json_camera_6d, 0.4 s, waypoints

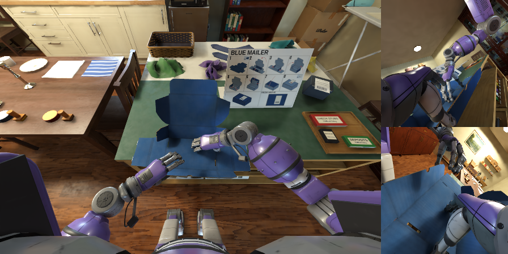R 75 108 602, -3 41 91, -100 -4 -1, 96, tips 15 -12 123, 20 100 126, 4 106 126, -13 107 122. L -63 162 496, 53 6 85, -58 75 31, 78, tips 12 1 124, 21 -92 125, 4 -92 126, -13 -93 121. Base. Head 0 57. Camera 579, 0 -54 -84
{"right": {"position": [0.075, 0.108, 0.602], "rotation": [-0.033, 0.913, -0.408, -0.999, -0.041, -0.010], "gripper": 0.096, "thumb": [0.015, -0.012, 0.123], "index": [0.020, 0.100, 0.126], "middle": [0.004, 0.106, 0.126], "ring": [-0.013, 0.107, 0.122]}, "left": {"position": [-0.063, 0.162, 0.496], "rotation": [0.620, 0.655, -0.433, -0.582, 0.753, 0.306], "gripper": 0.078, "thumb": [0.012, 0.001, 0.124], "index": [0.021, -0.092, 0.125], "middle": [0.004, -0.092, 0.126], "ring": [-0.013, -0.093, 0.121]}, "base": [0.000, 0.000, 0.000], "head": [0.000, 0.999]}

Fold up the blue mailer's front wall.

{"right": {"position": [0.077, 0.119, 0.612], "rotation": [-0.024, 0.907, -0.421, -0.999, -0.033, -0.014], "gripper": 0.085, "thumb": [0.020, -0.002, 0.126], "index": [0.023, 0.091, 0.128], "middle": [0.004, 0.106, 0.125], "ring": [-0.013, 0.107, 0.122]}, "left": {"position": [-0.063, 0.114, 0.513], "rotation": [0.736, 0.566, -0.373, -0.550, 0.820, 0.159], "gripper": 0.065, "thumb": [0.013, -0.007, 0.125], "index": [0.021, -0.093, 0.125], "middle": [0.004, -0.092, 0.126], "ring": [-0.013, -0.093, 0.121]}, "base": [0.000, 0.000, 0.000], "head": [-0.001, 0.999]}
